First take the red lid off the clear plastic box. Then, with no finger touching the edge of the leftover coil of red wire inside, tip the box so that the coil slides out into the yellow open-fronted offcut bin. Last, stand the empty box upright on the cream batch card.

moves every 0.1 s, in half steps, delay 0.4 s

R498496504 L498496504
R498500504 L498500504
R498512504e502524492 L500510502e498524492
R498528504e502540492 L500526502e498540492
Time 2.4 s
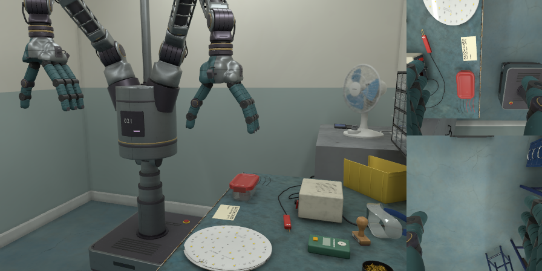C510 R351520563500600501593500463202t500381732i537616735m500616735r463616735e329389665 L513538544500600501407500536202t500620732i537383734m500383734r463383734e488385631

R498544504e502554492 L500542504e498554492
R500552502e500558490 L498550502e500558490
R500550502e500558490 L498550504e500556490
R500544504e500554492 L498544504e498552492
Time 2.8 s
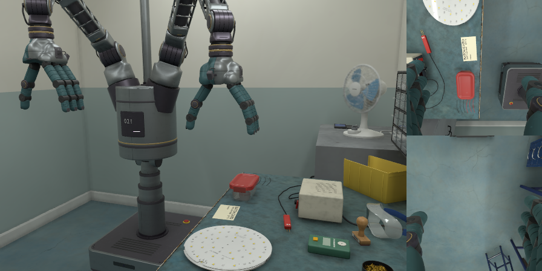C510 R351523563500600501593500463202t500381732i537616735m500616735r463616735e329392664 L513541544500600501407500536202t500620732i537383734m500383734r463383734e488388631

R498540504e502552492 L498540504e498552492
R498540504e502552492 L498538502e498552492
R498538502e502552492 L500538502e498552492
R500538502e502550494 L500536502e498550494
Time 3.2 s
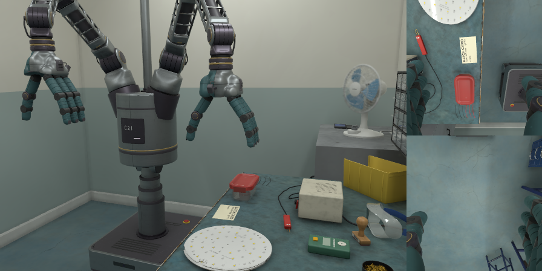C510 R351534563500600501593500463202t500381732i537616735m500616735r463616735e329402664 L513552544500600501407500536202t500620732i537383734m500383734r463383734e488398630

R500540504e502552492 L500540504e500552494
R500540504e502552492 L498540504e500552494
R498532502e502550494 L498532502e498548496
R498520502e502540496 L498518502e498538498
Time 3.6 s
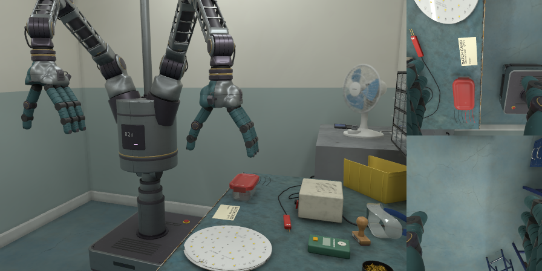C510 R351542563500600501593500463202t500381732i537616735m500616735r463616735e329411664 L513561544500600501407500536202t500620732i537383734m500383734r463383734e488407630

hold
hold
hold
hold
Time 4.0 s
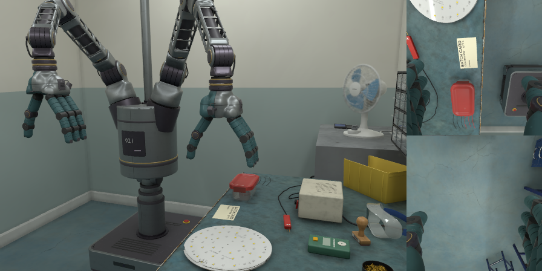C510 R351550563500600501593500463202t500381732i537616735m500616735r463616735e330419664 L513569544500600501407500536202t500620732i537383734m500383734r463383734e488415631

hold
hold
Li500493498r500493498
Li500480491r500480491
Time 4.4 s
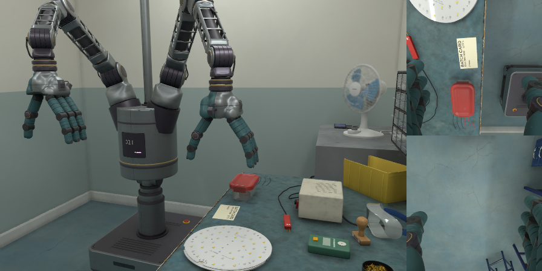C510 R351550563500600501593500463202t500381732i537616735m500616735r463616735e330419665 L513568544500600501407500536202t500620732i537383734m500383734r463383734e488415631

Li500469485r500470485
Li500469482r500469482
Li500476484r500474483
Li500487489r500482486
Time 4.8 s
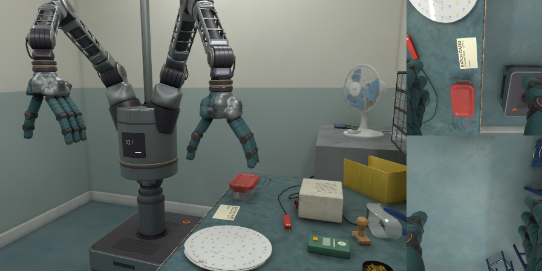C510 R351550563500600501593500463202t500381732i537616735m500616735r463616735e330419665 L513568544500600501407500536202t500620732i537375732m500383734r463375732e488415631

Li500489491
hold
R500496504t500502500i500498500m500498500r500498500 Lt500498500m500502500
R510498504500496500500t500507500i500493500m500493500r500493500 L502496508498500500500t500492500m500508500
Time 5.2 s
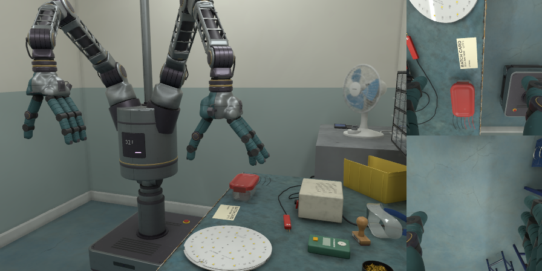C510 R351550563500600501593500463202t500381732i537616735m500616735r463616735e330419665 L513568544500600501407500536202t500620732i537342712m500383734r463340711e488415631

R522500507498492500500t500511500i500488500m500488500r500488500 L505498514496500500500t500488500m500512500
R548504510498484498500t500511500i500489500m500489500r500489500 L513502526490500502500t500489500m500511500
R570504513496478498500t500509499i500489499m500489499r500489499 L519508537486500503500t500492500m500511500
R594508513496470498500t500507499i500489499m500489499r500489499 L526512549484502505500t500493500m500511500
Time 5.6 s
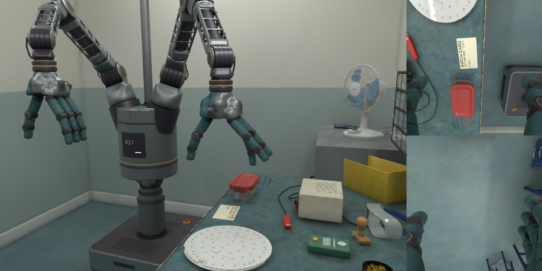C510 R352550563500600501593500464201t500384732i537613735m500613735r463613735e330419664 L513568544500600500407500536202t500617732i537336706m500387735r463336707e489415631

R605510516494466498500t500506500i500489500m500489500r500489500 L530512553482502505500t500494500m500511500
R609514516494464498500t500506500i500488500m500488500r500488500 L532512557480500505500t500494499m500511499
R609512518494464498500t500508500i500487500m500487500r500487500 L530514557480500505500t500493499m500511500
R611512518494462496500t500509500i500488500m500488500r500488500 L530514557482500507500t500492499m500512500
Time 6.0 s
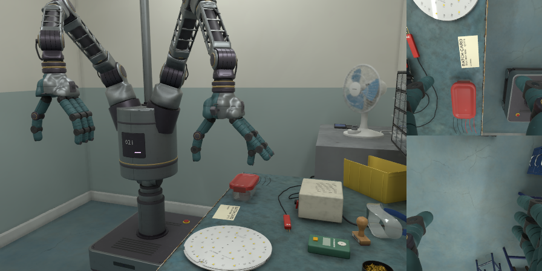C510 R365551565501600499598499478173t500396732i537597735m500597735r463597735e333418664 L516571550498600492407501537174t500604733i537335706m500402735r463336707e493410638

R609512516494462496500t500509500i500488500m500488500r500488500 L530514557482500507500t500491500m500513500
R603512516496466496500t500509499i500488500m500488500r500488500 L530514553482500507500t500491500m500512500e550498542
R597510516496468496500t500510500i500495500m500495500r500495500 L526512551484500505500t500491500m500505500e547502538
R586508513496472494500t500511500i500495500m500495500r500495500 L524512545486500505500t500491500m500505500e547506534
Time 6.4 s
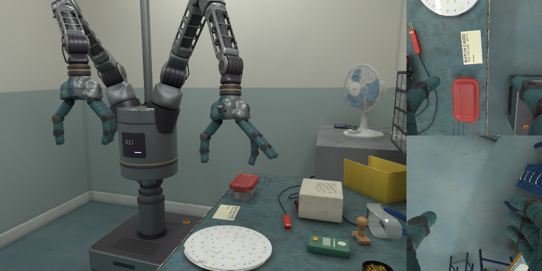C510 R387555568502600496600498505150t500405732i537582734m500582734r463582734e340418662 L522574560495598478408504538152t500596732i537335706m500416735r463336707e503405649

R572508511496476494500t500512500i500496500m500496500r500496500 L521508541488500506500t500491500m500504500e547508532
R564506510496480496500t500512500 L519508537490500506500t500490500e547512530
R560506510496480496500t500503500 L517508533490500504500t500489500e547514530
R560504510496480496500t500511500i500493500m500493500r500493500 L517508531490500504500t500495500i500503502m500512499r500503502e547516532
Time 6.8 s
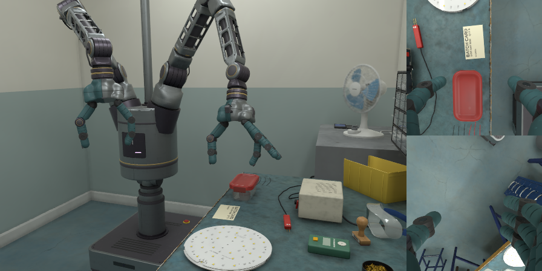C510 R408558570505600495596497528130t500415732i537573734m500573734r463573734e347421658 L528578569492594467408506538132t500586732i537335706m500426734r463336707e512404659

R558504510496480496500t500502500i500499500m500499500r500499500 L515506531490502504500t500502500i500501500m500501500r500500499e549516534
R556504510496482498500t500503500i500499500m500499500r500499500 L515504531488502504500t500499500i500499499m500498500r500499499e549518536
R556504508496482498500i500503500m500503500r500503500 L515506533488500506500t500497500e551520536
R560504510496480498500 L515508533488500506500e551524538
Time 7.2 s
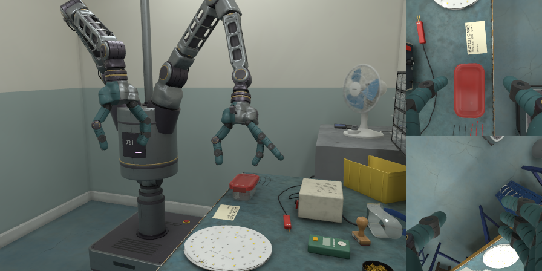C510 R421560572508600494591495542116t500424732i537568734m500568734r463568734e351423656 L531580576490591460407507537116t500576732i537336707m500432734r463337707e521405666

R564506510496478496500 L517510533488502504500t500497500e551526538
R566506510496478496500 L517510535488502504500e545524534
R576508511496476496500 L521510541486500505500e541524532
R593510515496470496500 L524514549482500505500e543528532
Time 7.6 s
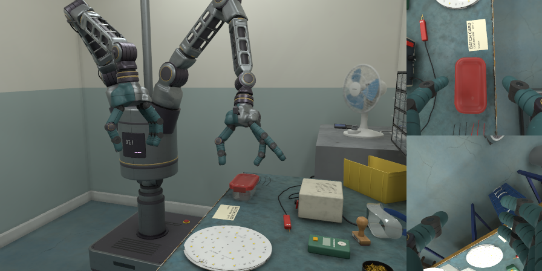C510 R433561573509599493584496554112t500428732i537568734m500568734r463568734e356425653 L535582581488588453408508537116t500575732i537335706m500430734r463336706e530408675

R607512518494464498500 L530518555480502505500e549536534
R611512516494464498500 L532518557480502505500
R611512516494464496500 L530520557480502507500
R608512514494464496500 L528520557480500507500
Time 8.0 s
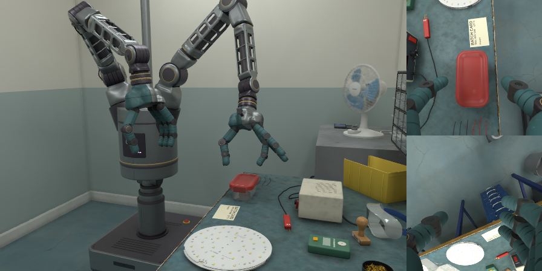C510 R449564575513599494573495569113t500428732i537569734m500569734r463569734e363430650 L539584588486583445408509537115t500574732i537335706m500430734r463336706e537412682

R609512516492464494500 L526518551482500505500
R609512516492464494500 L522514547484502505500
R601512516492466494500 L517510535488502504500
R590510511494470496500 L509506524492500504500
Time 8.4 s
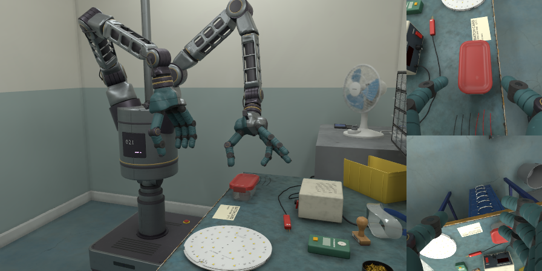C510 R471567577515599495552497585113t500428732i537569734m500569734r463569734e376438646 L546588599483574434408511537115t500574732i537335706m500430734r463336706e546419690

R568506508494478496500 L502502512
R544502508496486496500
R520498505 L498496502
R506496504498498496500
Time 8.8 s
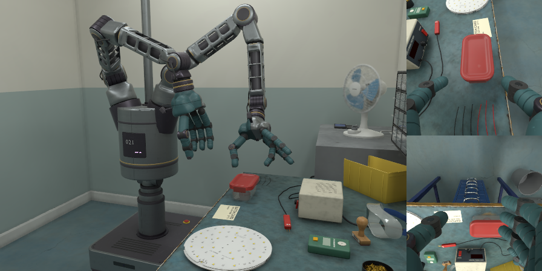C510 R493570580518598496530499596113t500428732i537569734m500569734r463569734e389447644 L550591606481567428408513536115t500574732i537335706m500430734r463336706e553425695

hold
hold
hold
L500496502
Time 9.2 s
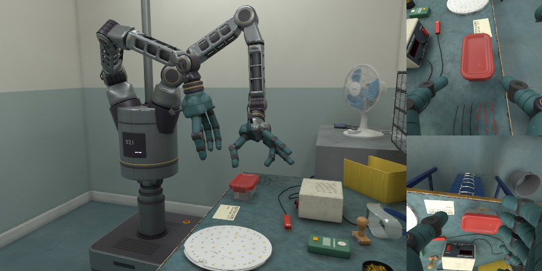C510 R499571581519598496523500597113t500428732i537569734m500569734r463569734e393449643 L550591606481566428407512536115t500574732i537335706m500430734r463336706e553425695

hold
R496492504
hold
R498492504
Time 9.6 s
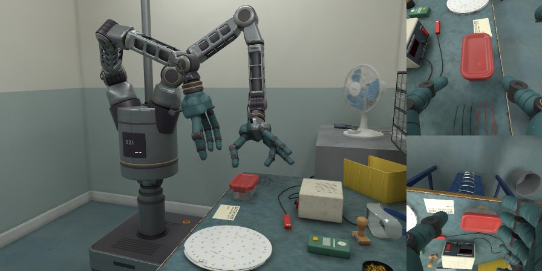C510 R499571581520598496523500597113t500428732i537569734m500569734r463569734e392449643 L550591606480566428408512536115t500574732i537335706m500430734r463336706e553425695

hold
hold
R498496502 L496500498
L494506494
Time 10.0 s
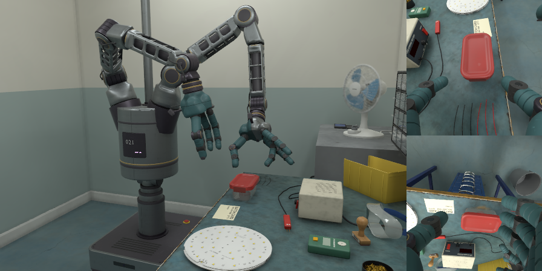C510 R499570581520598496523500597113t500428732i537569734m500569734r463569734e392449643 L550591606480566428408512536115t500574732i537335706m500430734r463336706e553425695

L491516484e520530497
L487526474
L483534467
L481536461
L483538461
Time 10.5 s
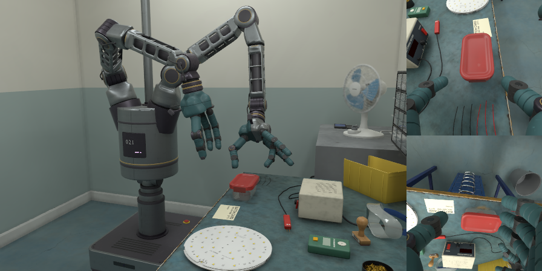C510 R499570581520598496523500597113t500428732i537569734m500569734r463569734e392449643 L549593604480566428408512536115t500574732i537335706m500430734r463336706e555427695

L481538461
L483536465
L483532469
L489524476
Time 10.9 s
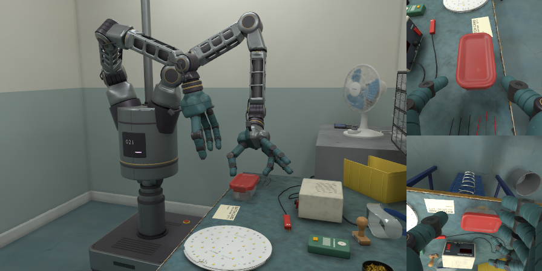C510 R499570581520598496523500597113t500428732i537569734m500569734r463569734e392449643 L546601596480566428408512537115t500574732i537335706m500430734r463336706e559436691

L489514482t500498500m500503500e510530490
L494506490t500495500m500505500e506520494
L496502496m500505500
L498498498t500495500m500505500
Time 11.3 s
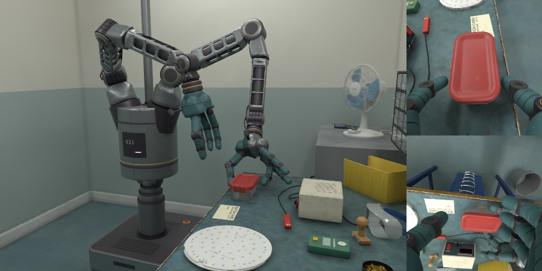C510 R499570581520598495523500597113t500428732i537569734m500569734r463569734e392448643 L543609589480566428408512537115t500574732i537335706m500430734r463336706e562445686

Lt500495500
Lt500494500i500503503m500509500r500503502
Lt500498500i500501500m500502500r500500501
Lt500495500m500506500
